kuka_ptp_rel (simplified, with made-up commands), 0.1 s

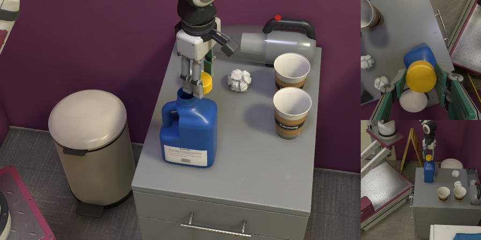R joints 91 31 1 97 -1 51 -111, 331 -535 273, -1 -1 -100, -36 93 -1, 46. Torso joints 286. Camera -355 -77 1125, 56 -33 -76, -55 -83 -5

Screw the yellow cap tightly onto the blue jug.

PTP_REL {A1 -1.05, A2 -0.73, A3 0.25, A4 1.07, A5 -0.11, A6 -0.15, A7 0.91}
GRIP(36.0)
